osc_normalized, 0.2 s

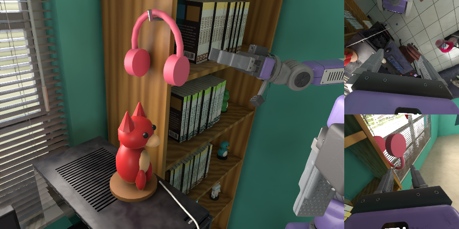R 383 -302 1449, 97 14 21, -17 98 13, 47. L 376 173 1412, 0 0 -100, 0 100 0, 94. Camera 537 298 1600, -8 -88 -46, -100 5 7

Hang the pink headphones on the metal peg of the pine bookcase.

[-0.050, -0.011, -0.008, 0.000, 0.000, 0.000, 0.00, 0.000, 0.000, 0.000, 0.000, 0.000, 0.000, -1.00]
